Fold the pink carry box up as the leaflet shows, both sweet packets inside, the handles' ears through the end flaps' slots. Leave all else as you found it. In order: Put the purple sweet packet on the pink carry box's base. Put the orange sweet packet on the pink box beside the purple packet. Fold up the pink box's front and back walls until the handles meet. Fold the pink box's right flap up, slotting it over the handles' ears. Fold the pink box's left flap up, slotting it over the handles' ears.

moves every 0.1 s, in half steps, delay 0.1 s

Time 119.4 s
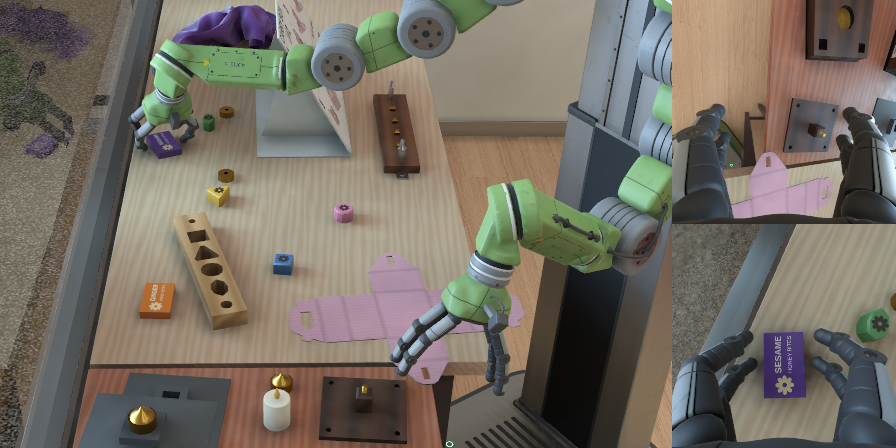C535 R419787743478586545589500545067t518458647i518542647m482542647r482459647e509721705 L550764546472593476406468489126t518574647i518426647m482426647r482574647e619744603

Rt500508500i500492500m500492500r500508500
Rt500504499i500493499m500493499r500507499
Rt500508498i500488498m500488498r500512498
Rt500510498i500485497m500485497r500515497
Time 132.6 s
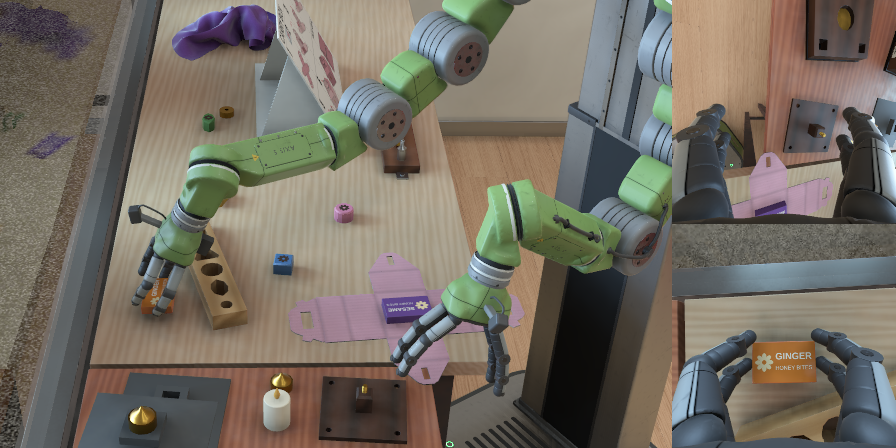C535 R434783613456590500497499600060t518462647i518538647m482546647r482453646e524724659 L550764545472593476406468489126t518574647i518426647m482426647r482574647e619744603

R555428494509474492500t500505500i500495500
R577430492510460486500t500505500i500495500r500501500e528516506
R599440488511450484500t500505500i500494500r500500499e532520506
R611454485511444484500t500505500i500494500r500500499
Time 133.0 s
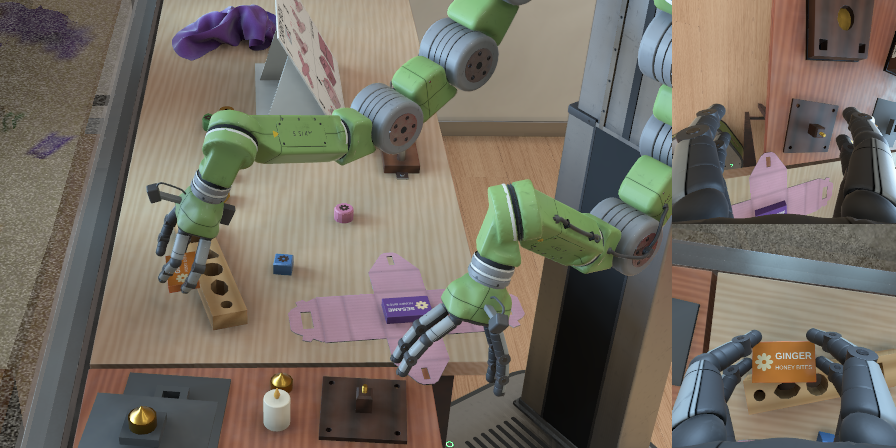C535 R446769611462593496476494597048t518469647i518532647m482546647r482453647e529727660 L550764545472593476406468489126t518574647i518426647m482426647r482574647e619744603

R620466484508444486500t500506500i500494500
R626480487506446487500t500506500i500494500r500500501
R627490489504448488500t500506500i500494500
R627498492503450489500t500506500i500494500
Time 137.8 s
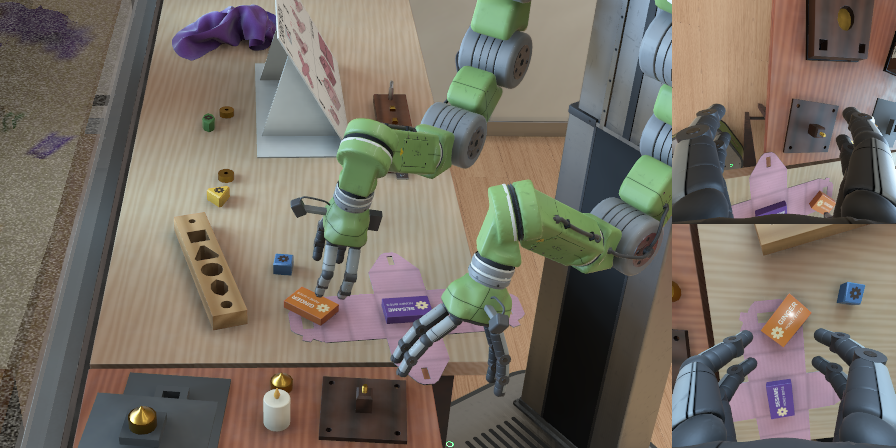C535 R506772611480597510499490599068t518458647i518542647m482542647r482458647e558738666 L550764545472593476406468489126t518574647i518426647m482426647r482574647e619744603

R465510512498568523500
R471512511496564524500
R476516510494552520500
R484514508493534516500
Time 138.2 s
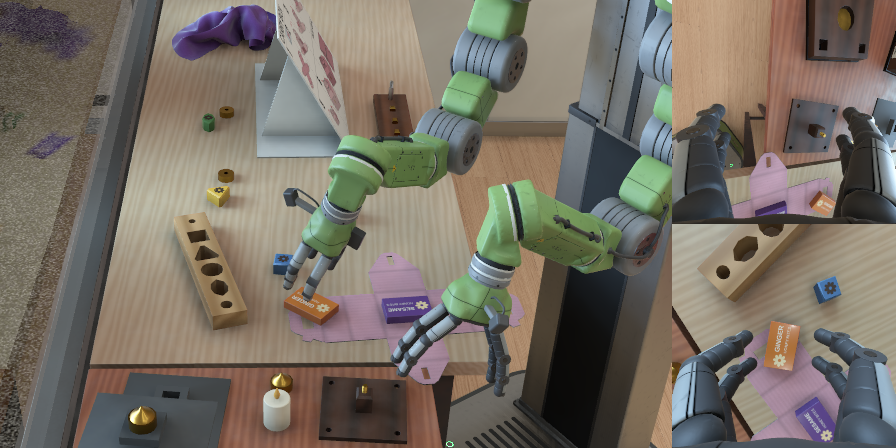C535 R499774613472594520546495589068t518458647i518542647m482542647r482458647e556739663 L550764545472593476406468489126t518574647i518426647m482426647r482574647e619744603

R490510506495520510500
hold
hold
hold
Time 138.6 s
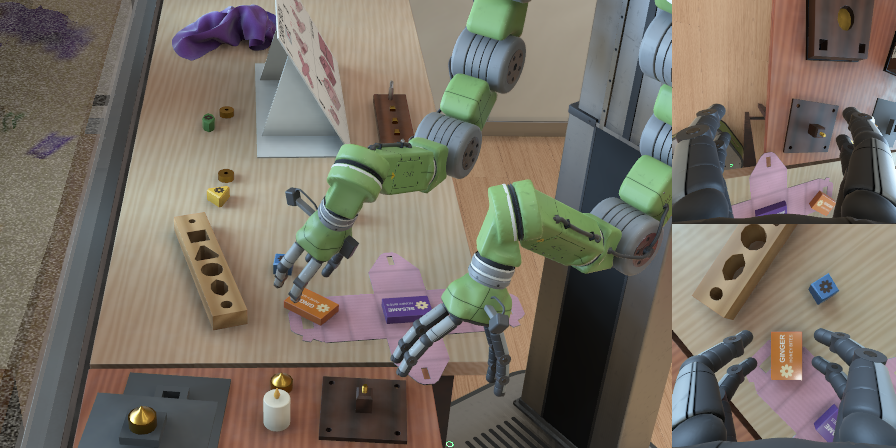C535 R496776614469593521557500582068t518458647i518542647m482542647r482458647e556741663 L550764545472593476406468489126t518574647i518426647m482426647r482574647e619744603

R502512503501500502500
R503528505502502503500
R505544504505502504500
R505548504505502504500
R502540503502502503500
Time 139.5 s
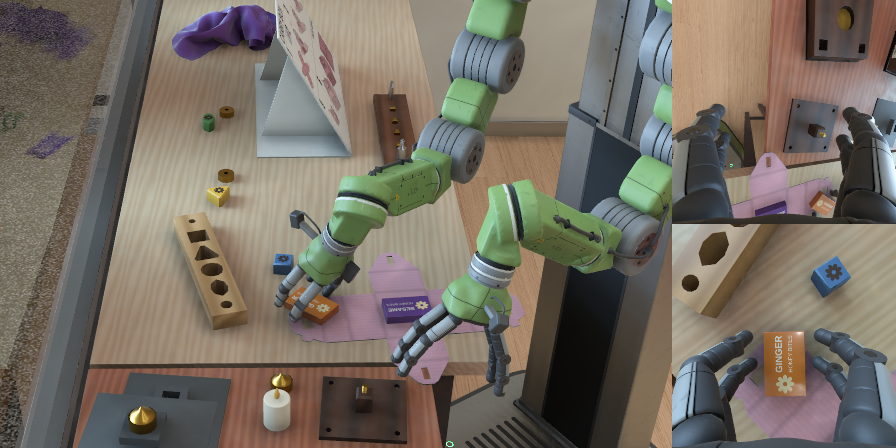C535 R497787615466591524558500581068t518458647i518542647m482542647r482458647e557744664 L550764545472593476406468489126t518574647i518426647m482426647r482574647e619744603

hold
Rt500506500i500494500m500494500r500505500
Rt500511500i500489500m500489500r500511500
Rt500512500i500488500m500488500r500512500
Rt500505500i500495500m500490500r500510500
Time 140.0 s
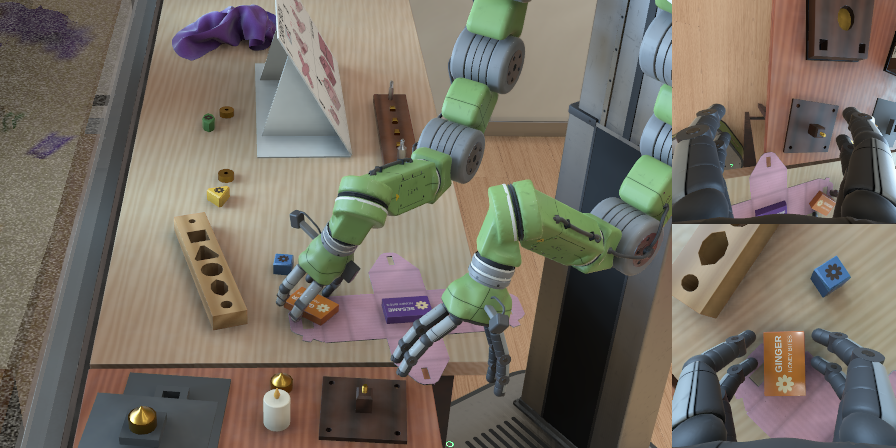C535 R497787615466591524558500581058t518463647i518537647m482539647r482461647e557744664 L550764545472593476406468489126t518574647i518426647m482426647r482574647e619744603

Rt500503500i500496500m500495500r500505500
Rt500503499i500497499m500497499r500503499
Rt500506498i500492498m500492498r500508498
Rt500509498i500488497m500487497r500513497
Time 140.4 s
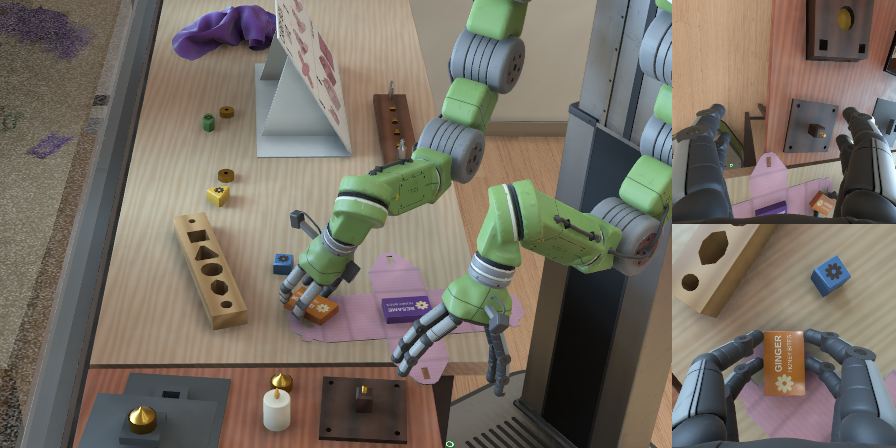C535 R497787615466591524558500581042t518471646i518529646m482532646r482468647e557744664 L550764545472593476406468489126t518574647i518426647m482426647r482574647e619744603

Rt500508498i500488497m500487497r500514497
Rt500496502i500505502m500499501r500503501
R502502503t500493502m500499501
Rr500504501
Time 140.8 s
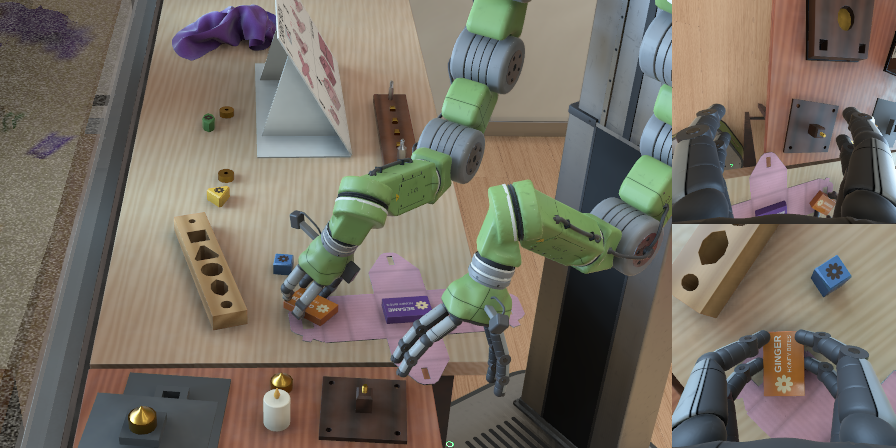C535 R497787614466591524558500581031t518475646i518523645m482531646r482469647e557744664 L550764545472593476406468489126t518574647i518426647m482426647r482574647e619744603

Rr500504500
R502498503t500502499i500497499m500497499r500504499
R507490503502496499500t500506499i500491498m500491498r500509498
R520476502502488499500t500510498i500486497m500486497r500514497
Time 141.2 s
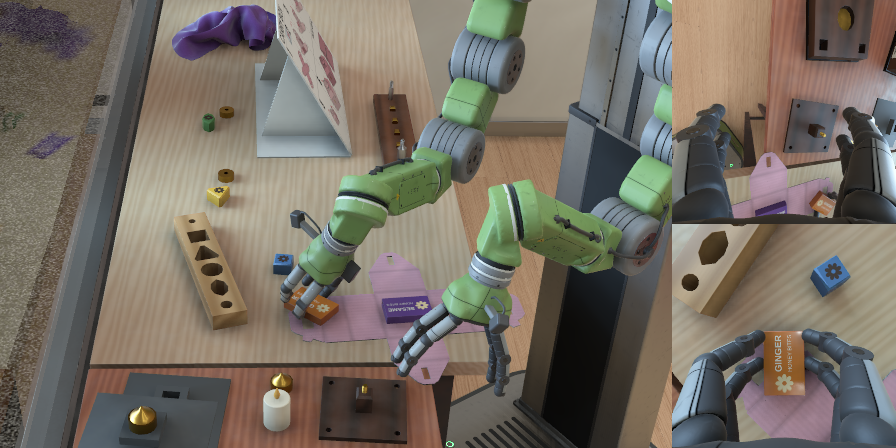C535 R497787615466591524558500581038t518473646i518527646m482531647r482469647e557744664 L550764545472593476406468489126t518574647i518426647m482426647r482574647e619744603

R536460501499478498500i500487497m500485497r500515496
R554456499498468497500r500515496
R569464497498462497500t500494502i500509503m500495500r500506500
R579474498499460498500i500511503m500494500r500507500
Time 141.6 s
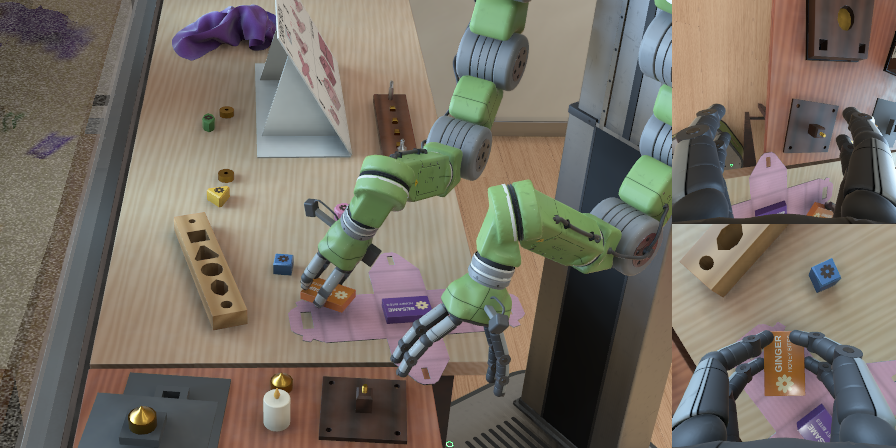C535 R505780614464592517543500590016t518481645i518513643m482530647r482470647e561745668 L550764545472593476406468489126t518574647i518426647m482426647r482574647e619744603

R583484498499458498500m500492500r500508500
R585494497500458500500m500490499r500509499
R585502497500458500500m500489498r500510498
R578508496501458502500m500488498r500511498
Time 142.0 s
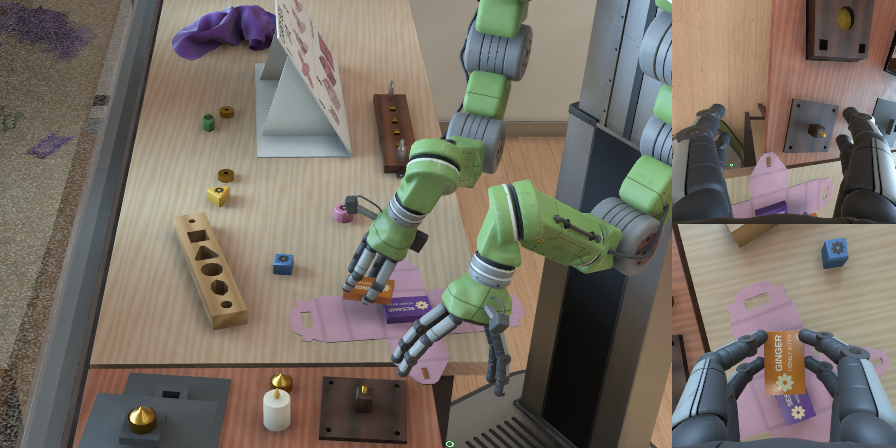C535 R522777613460592505514500599033t518475647i518524646m482531648r482469648e569747676 L550764545472593476406468489126t518574647i518426647m482426647r482574647e619744603

R569514497501458502500m500487497r500513497
R554520499501466502500r500514497
R535524499499476503500m500486497r500515497
R519522500m500485496r500515496
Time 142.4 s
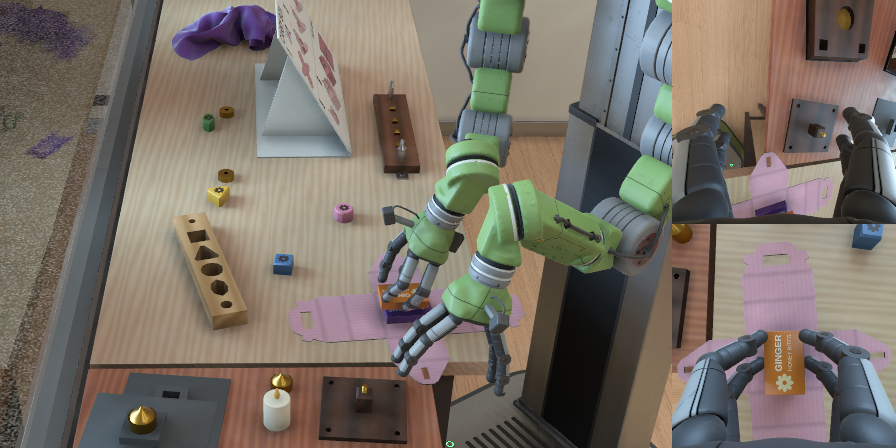C535 R535780612459591495488500599034t518475647i518524646m482530648r482470648e575749685 L550764545472593476406468489126t518574647i518426647m482426647r482574647e619744603

R508516502500496500500m500484496r500516496
Rm500483495r500517495
R501502502m500482495r500518495
Rm500481495r500519495
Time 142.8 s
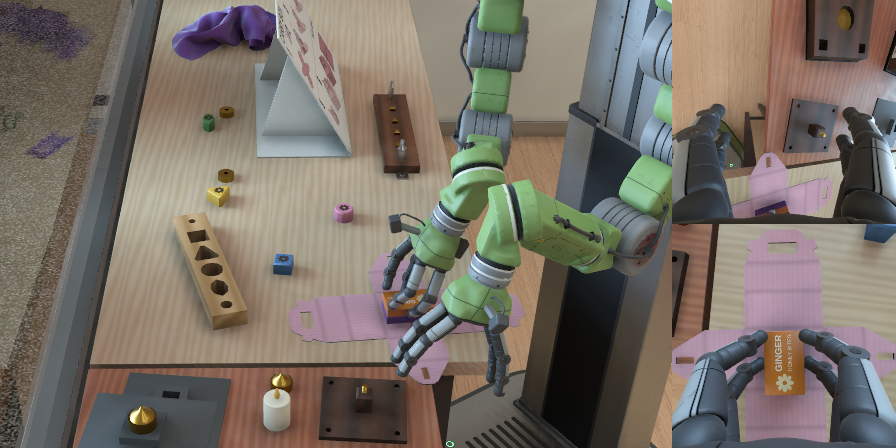C535 R536783611458591494484500599034t518475647i518524646m482530647r482470647e575751687 L550764545472593476406468489126t518574647i518426647m482426647r482574647e619744603

Rr500520495
Rm500480494r500520494
Rt500498501i500503501m500498500r500502500
Rt500489503i500515504m500509503r500491503
Rt500469504i500527504m500524503r500476503
Rt500459500i500540500m500538499r500462499
Rt500468497i500536496
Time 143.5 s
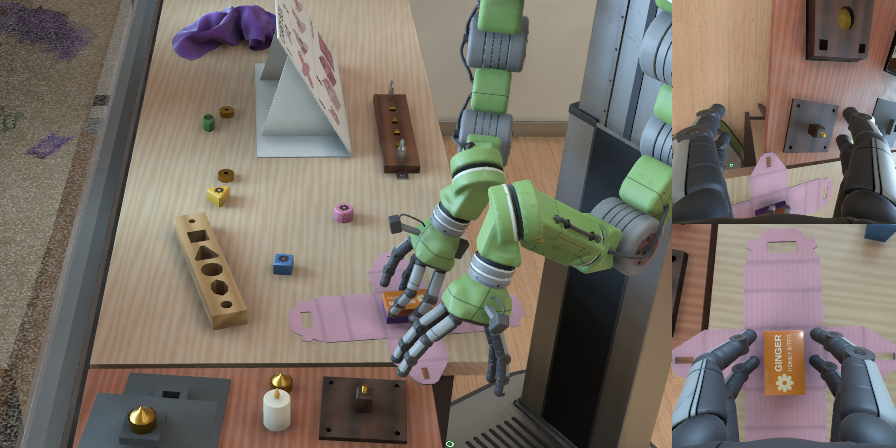C535 R536783612459591494484500599075t518453651i518544651m482545651r482455651e575751687 L550764545472593476406468489126t518574647i518426647m482426647r482574647e619744603

Rt500483496m500520496r500480496
Rt500492497m500510497r500490497
Rt500496499
hold
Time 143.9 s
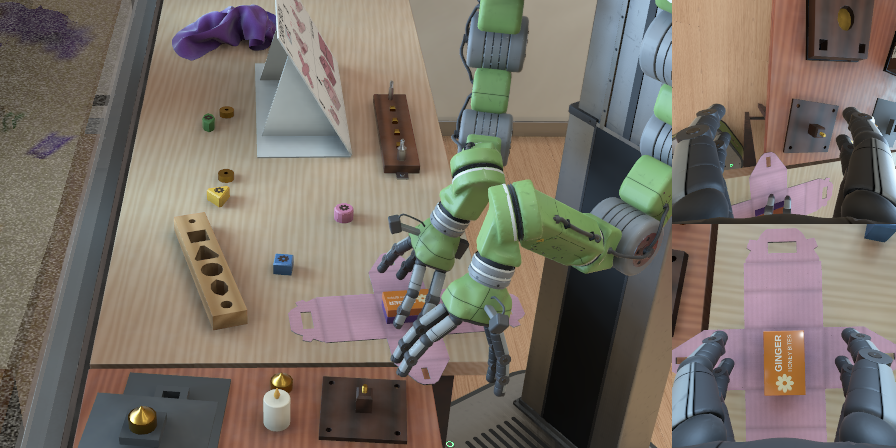C535 R536783612458591494484500599126t518428647i518573647m482572647r482428647e575751687 L550764545472593476406468489126t518574647i518426647m482426647r482574647e619744603

Rt500498500m500501500r500499500
Rt500499500
Rt500501500
Rt500501500
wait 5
R498494501t500503500i500496500m500496500r500504500 L503498505t500497500i500504500m500504500r500496500
R497486502t500509500i500491500m500491500r500509500 L505498508t500491500i500509500m500509500r500491500
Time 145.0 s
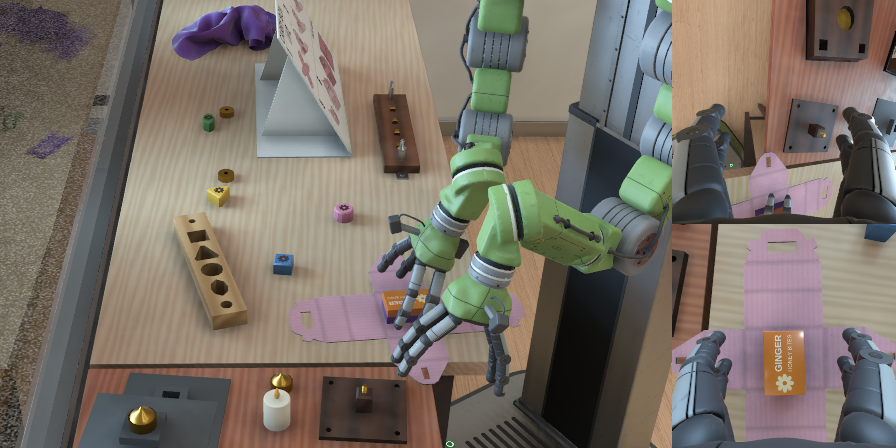C535 R536783611458591494484500599126t518426647i518574646m482574647r482426646e575751687 L550764545472593476406468489126t518574647i518426647m482426647r482574647e619744603

R492478503498506497500t500512500i500488500m500488500r500512500 L508496516502500499500t500488500i500512500m500512500r500488500
R487472501494516494500t500510500i500488500m500489500r500511500 L510496524502498496500t500490500i500511500m500511500r500489500
R477470500492526491500t500507500i500489500m500489500r500511500 L518496536t500493500i500511500m500511500r500489500
R471470502492536486500t500505500i500488500m500489500r500511500 L524496546502500496500t500494500i500511500m500511500r500489500
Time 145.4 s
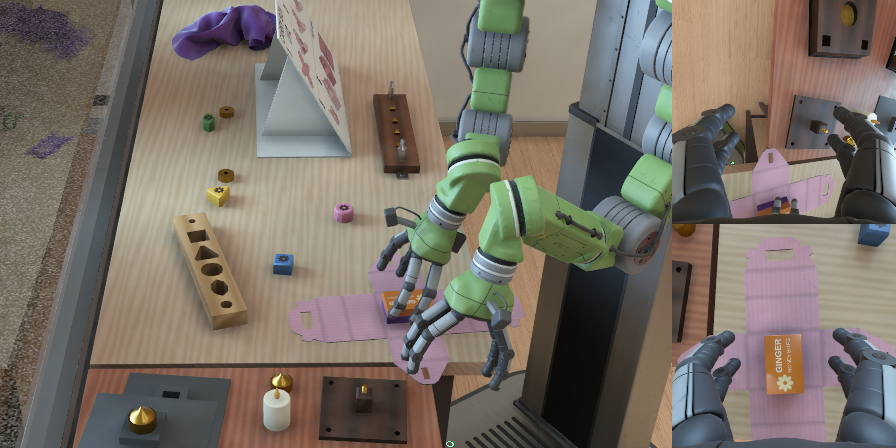C535 R535779612460591494489502599107t518438647i518561647m482561647r482439647e575750686 L551764548473593477406470488107t518562647i518439647m482439647r482561647e620744605

R463472502490542485500t500505500i500488500m500489500r500511500 L532498558502500496500t500495500i500511500m500511500r500489500
R458476500490546485500t500506499i500488498m500489499r500511499 L533498569502500496500t500494499i500511499m500511499r500489499
R453480501490550485500t500508499i500488493m500489494r500512494 L540498579504500495500t500493500i500511495m500511495r500489495
R451486500493550485500t500508499i500487487m500488489r500512489 L543500584504500495500t500492500i500512490m500512490r500488490
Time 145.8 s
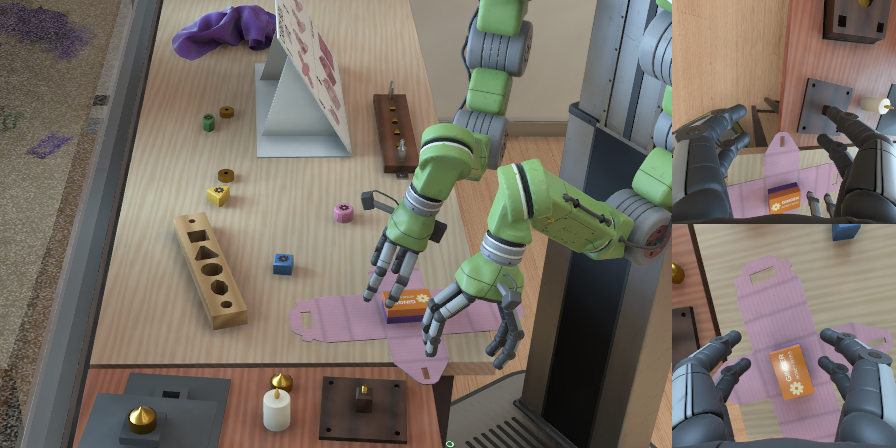C535 R528774611469595498518508598085t518446647i518547646m482548647r482452647e571747679 L557764559475594478405472487086t518554647i518452647m482452647r482548647e627744611

R446490501493550485500t500509499i500490487m500488486r500512486e464474466 L545504587503500493500t500491499i500512485m500512485r500488485e533500522
R444494502496550486500t500509495i500497493m500496493r500504493e462468469 L546506589t500491495i500504493m500504493r500496493
R443498503497550488500t500509491i500498495m500497494r500503494e461468472 L545510592502500496500t500491492i500503494m500503494r500497494
R443504500497550488500t500510488i500499498 L548516593504500495500t500491488
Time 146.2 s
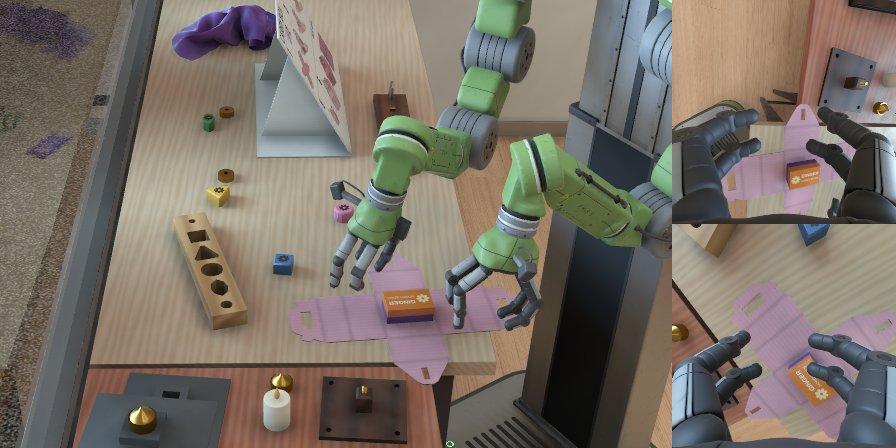C535 R517772612480598503552508585060t518457645i518533633m482533633r482467633e563742672 L566764576478595479404475487060t518543645i518467633m482467633r482533633e638745618

R446510501498550489500t500505494 L547522591506498494500t500496493
R449514501500552488500t500503496 L545526587504498495500t500497495
R451520500501552490500t500502496 L541532581504500495500t500498496e569488485
R455524500504550491500t500502500i500497499m500497499r500503499 L538538573504500495500t500497499i500503499m500503499r500497499
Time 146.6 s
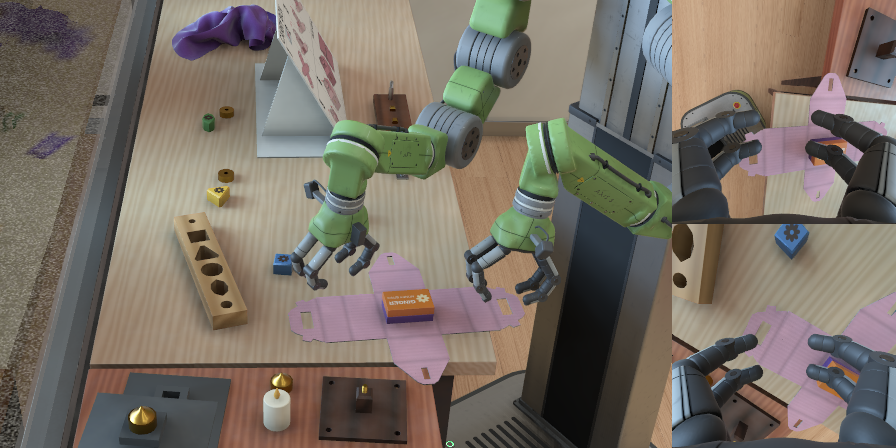C535 R506774612490599508580503561050t518466634i518532631m482532631r482468630e554737665 L575768595481596481403478486051t518535634i518468631m482468631r482532631e653745620

R461530501505548492500t500503501i500493498m500492498r500507498 L534546566504500495500t500496501i500508497m500508497r500492497
R468534501505546492500t500500499i500501500m500501500r500499500 L528552556504500495500t500499499i500499500m500499500r500501500
R475540501504538495500t500500497m500503501r500497501 L522556543i500497501m500497501r500503501
R482538502503528498500 L517556532
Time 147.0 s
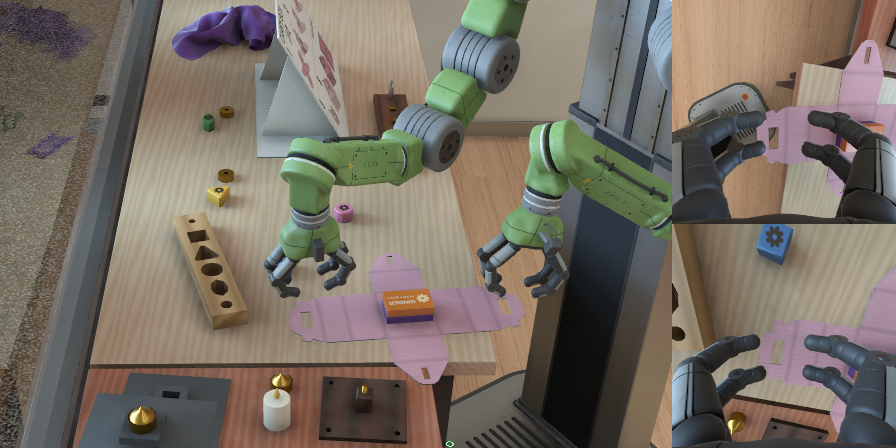C535 R498781612501599513595495529043t518469633i518528630m482528629r482472629e546736660 L582777608484597482403482485043t518531633i518472629m482472629r482528629e664744614

R489532502502516499500 L511546521502500499500t500500499
R495522503 L506534513
R499510503
R501502502 L502504503
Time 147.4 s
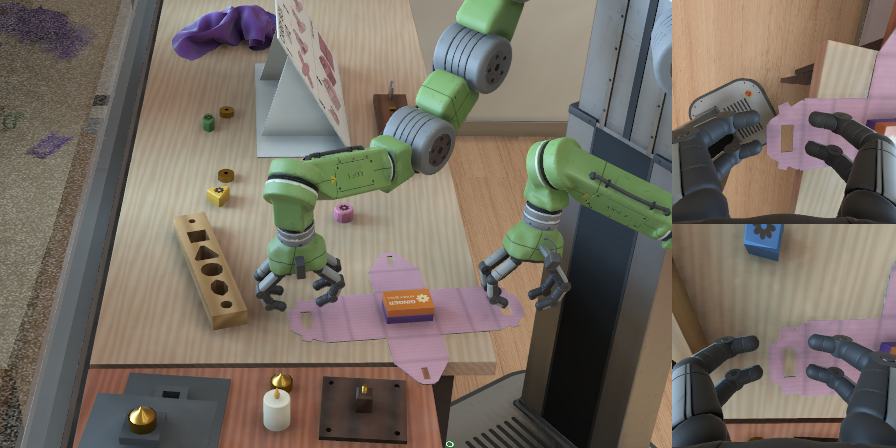C535 R495788612505599515598492516048t518468631i518532630m482532631r482468630e543736659 L585787612485598483403483485048t518532631i518468631m482468631r482532631e667745610

hold
L501500502
L500500500
R501504502 L500506500
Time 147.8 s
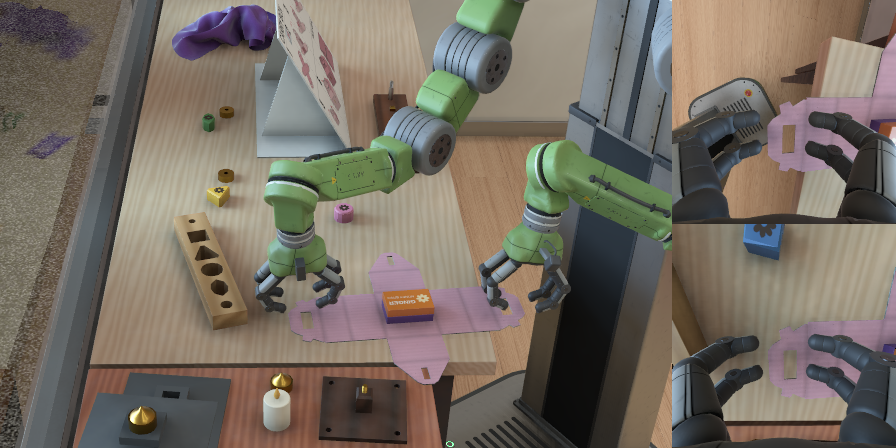C535 R495788612505599515598493516048t518468631i518532630m482532631r482468630e543737659 L585787613485598484403483485048t518532631i518468631m482468631r482532631e667745610

R501512502500502500500 L500514500
R501516502 L500518500
R501516502 L501518502
R501514502 L501514502501500502500
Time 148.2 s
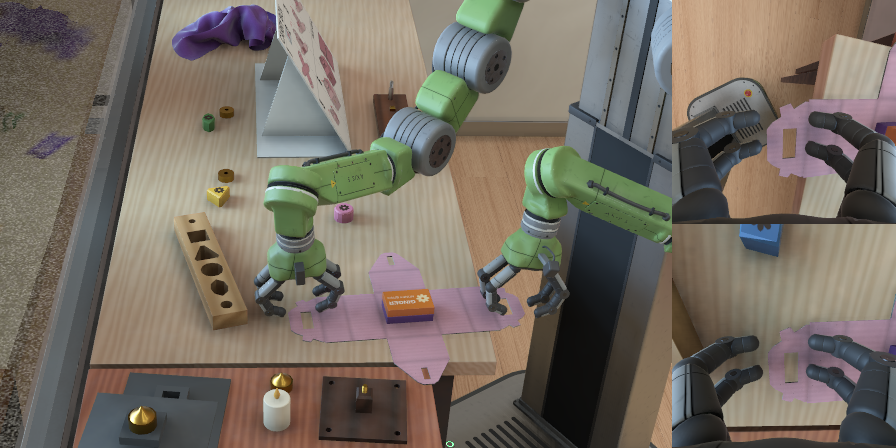C535 R495791612505599515599493515048t518468631i518532630m482532631r482468630e543737659 L584790612485598484403483485048t518532631i518468631m482468631r482532631e668745610

R501510502 L501510502
R501506502
hold
hold
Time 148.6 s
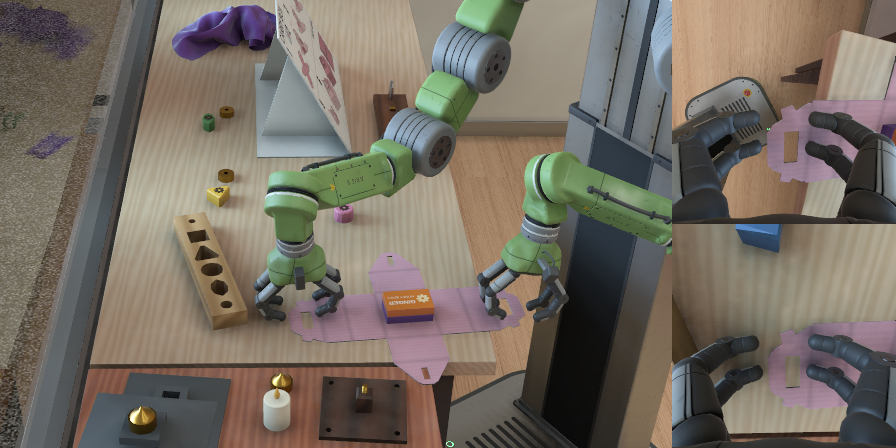C535 R495793612505599515599493515048t518468631i518532630m482532631r482468630e543738659 L584792613485598484403482485048t518532631i518468631m482468631r482532631e669745610

hold
Rr500499501
hold
L499498503
hold
Rr500499502
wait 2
R507502503 L497500499
R509502504r500498501 L492500498
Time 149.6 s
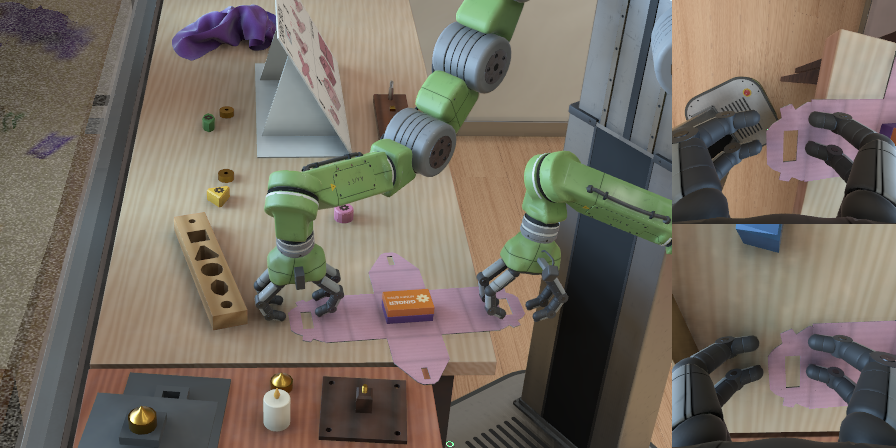C535 R495793612505599514599493515048t518468631i518532630m482532631r482469631e543738659 L584792613485598484403482485048t518532631i518468631m482468631r482532631e668745610

R514502503 L487498498
R515502505r500499501 L488498500
R514500503r500500501 L491496501
R509494504 L496492500
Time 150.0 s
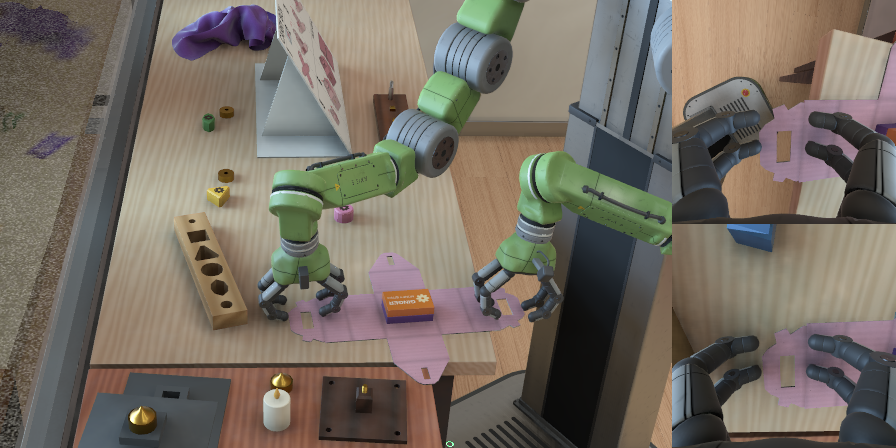C535 R497792612504599514599493515048t518468631i518532630m482532631r482466631e545739660 L582792612485598484403482485048t518532631i518468631m482468631r482532631e666746611

R507484503r500501501 L496484500
R504474502r500503500 L497476499m500502499
R506470501r500504499 L498472501m500503499
R506472501r500505498 L498472501m500504499
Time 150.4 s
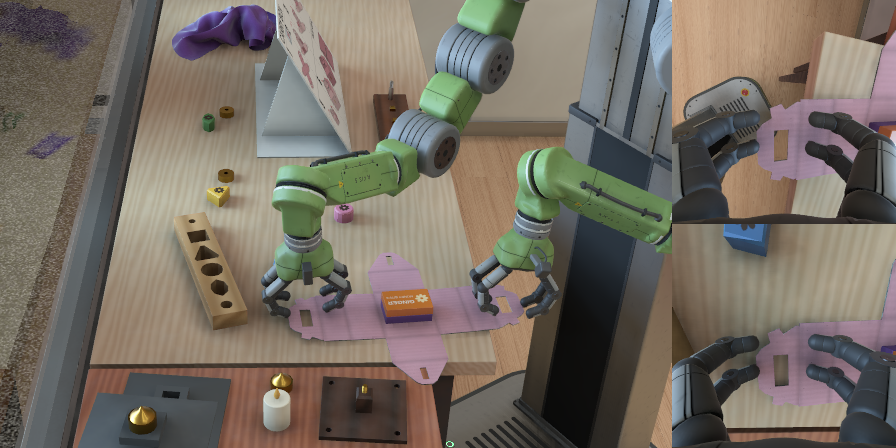C535 R498790612505599515599493515048t518468631i518532630m482532631r482464632e545738660 L581789612485598484403482485048t518532631i518468631m482465631r482532631e665746612

R504482502r500506498 L498482501m500505499
L498492501
Rr500507498
Lm500506498
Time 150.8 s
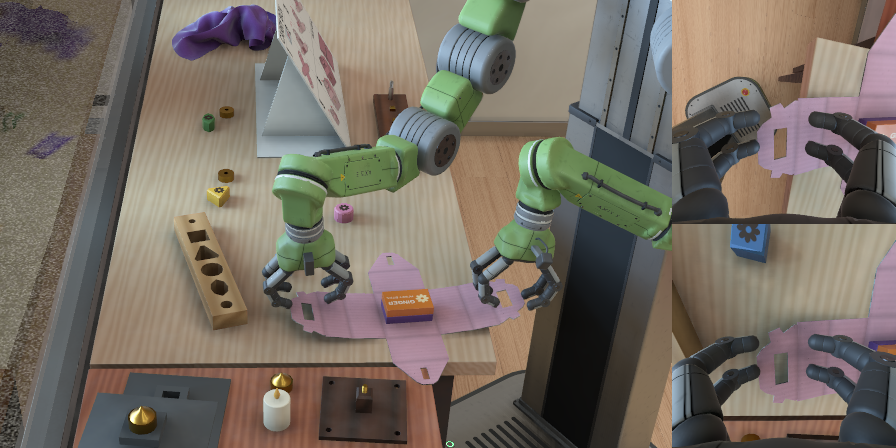C535 R498786612505599515599493515048t518468631i518532630m482532631r482465632e545737660 L581785612485598484403483485048t518532631i518468631m482465631r482532631e663746612

R503498501r500507498 L498498501
R506488501r500508498 L496488500m500507498
R507476503 L492476498
R512466504500500500500r500508497 L487464498m500507498
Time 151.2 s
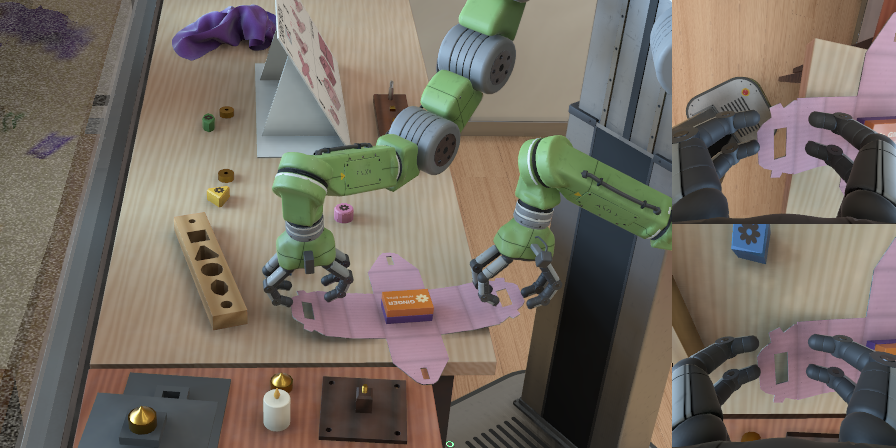C535 R498784612505599515599493515048t518468631i518532630m482532631r482466631e545737660 L581784612485598484403483485048t518532631i518468631m482466631r482532631e663746612

R518460506r500508497 L483456499m500508498
R522456505 L480454498
R525456506r500507498 L477456498
R529458505 L472458496m500507499
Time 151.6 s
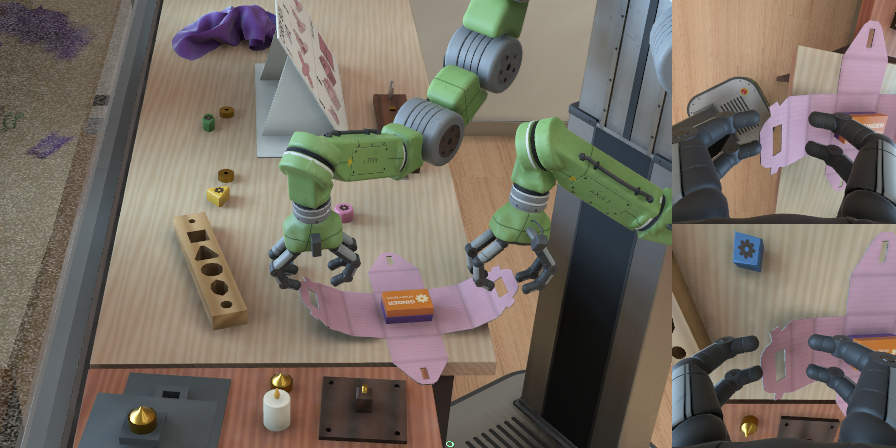C535 R501776613504599514599494515048t518468631i518532630m482532631r482469629e547733661 L577775611485598484403483485048t518532631i518468631m482468630r482532631e658745613

R532462506 L470460497
R533464508r500503500 L469462496m500504500
R533464508 L469464496m500502500
R534468505r500501501 L467468497m500500501
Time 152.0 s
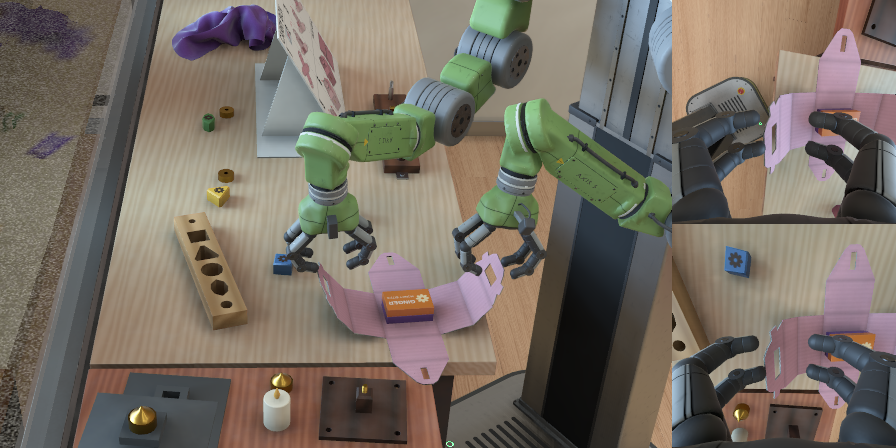C535 R508768614504599514599493515048t518468631i518532630m482532631r482472629e551725663 L571768610485598484403483485048t518532631i518468631m482473630r482532631e650742615

R528476504r500500501 L473476498m500499500
R506496501r500499501e503486501 L497496499m500499500
R480516498e489498493 L522516505m500498500e537488496
R465532496r500499500e478504488 L538532507e557492493
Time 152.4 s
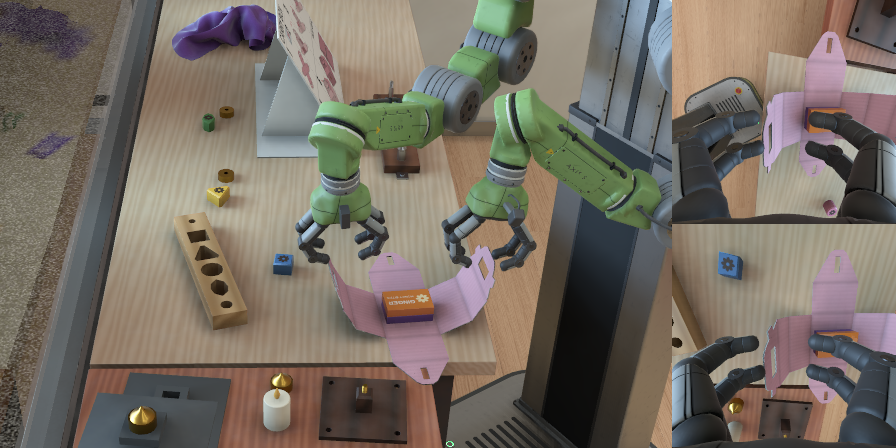C535 R511765614505599515599493515048t518468631i518532630m482532631r482471630e554720665 L568765610485598484403483485048t518532631i518468631m482471630r482532631e644740616

R459538495r500499500e478506488 L540540508m500499500e536494497
R462548495r500498500 L541548505m500499500
R465546496 L538548507
R467544497 L535544507
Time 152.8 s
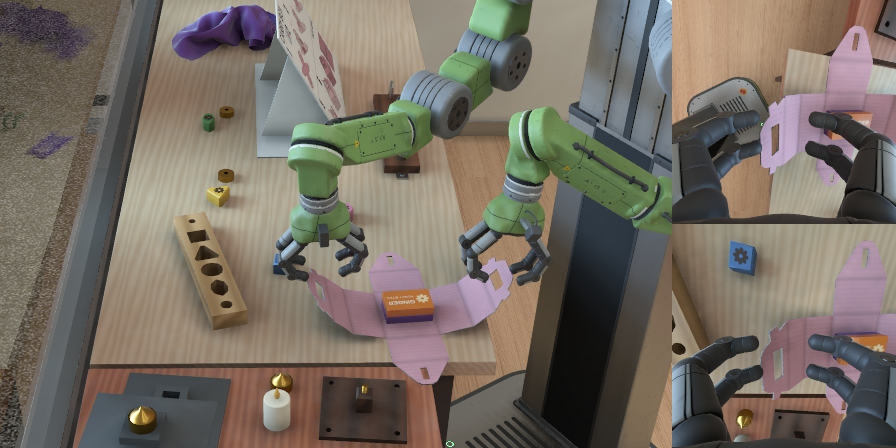C535 R503774613505599515599492515048t518468631i518532630m482532631r482468631e549721663 L576773611485598484403482485048t518532631i518468631m482468630r482532631e655740614

R472538496 L530538507
R475526497 L526526505
R480514498 L521516503
R488506500 L514506503
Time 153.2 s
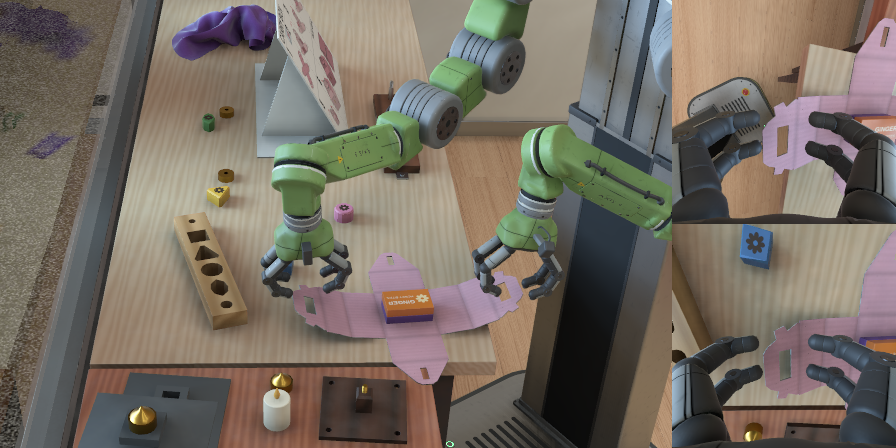C535 R497781612505599515599492515048t518468631i518532630m482532631r482468631e545724660 L581780612485597484403482485048t518532631i518468631m482468630r482532631e663742612

hold
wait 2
Lt500502502i500498502m500498503r500502502
Lt500510509i500489509m500489510r500511509
Lt500525515i500474515m500474515r500526515
